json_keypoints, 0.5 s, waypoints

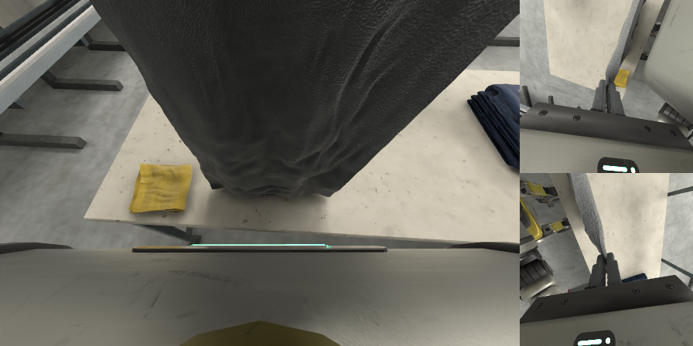R 278 -181 1344, 26 -2 -97, 96 -6 26, 5. L 295 95 1344, 26 -1 -97, -96 5 -26, 4. Base. Head 0 62. Camera 104 0 1275, 47 0 -88, 0 -100 0
{"right": {"points": [247.7, -178.9, 1460.1, 266.3, -180.4, 1340.9, 290.7, -181.9, 1347.4]}, "left": {"points": [264.3, 96.7, 1459.9, 283.6, 96.0, 1340.9, 306.9, 94.8, 1347.1]}, "base": [0.0, 0.0, 0.000], "head": [-0.001, 1.082]}

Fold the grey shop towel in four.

{"right": {"points": [247.3, -178.8, 1450.1, 266.4, -180.3, 1330.9, 292.1, -181.8, 1338.0]}, "left": {"points": [266.0, 97.7, 1450.2, 287.5, 95.8, 1331.7, 306.7, 94.8, 1336.9]}, "base": [-0.2, 0.0, 0.000]}
